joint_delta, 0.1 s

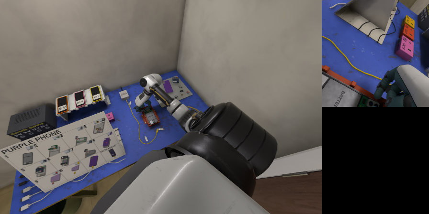R joints 13 27 89 58 -92 -62, 421 -306 39, -11 -4 -99, 39 92 -8, 6, tips 18 32 106, 19 60 108, 7 44 64, -10 43 56, -22 41 52. Torso joints 425. Base. Head -47 55. Camera 42 -57 717, 39 -41 -82, -73 -68 0

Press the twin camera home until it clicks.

R502500503511501503499t500501500i500501500m500500505r500499504l500499503 B500500500
